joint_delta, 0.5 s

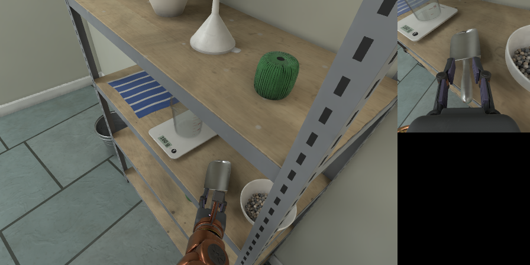R joints 61 14 22 21 45 18 63, 398 -564 51, 91 -7 -40, -10 -99 -6, 33. Torso joints 478. Camera 56 -535 665, 69 5 -73, 10 -99 4

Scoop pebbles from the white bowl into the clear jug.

R493504505497505503496500
